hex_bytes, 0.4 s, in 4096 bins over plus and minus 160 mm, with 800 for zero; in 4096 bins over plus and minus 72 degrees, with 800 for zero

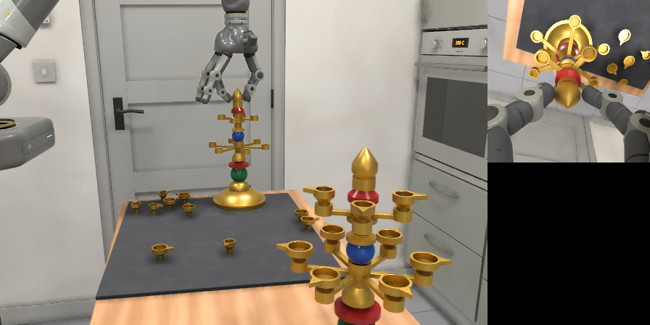R -20 124 1220, 0 100 0, -92 0 -40, 30, tips 0 -28 176, 30 100 175, 0 25 178, -30 95 176. Base. Camera 438, 0 25 97, 100 2 0

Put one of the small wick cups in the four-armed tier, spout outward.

80280078E800800800C138007E880180092B73A8008147FF80095772A800800800
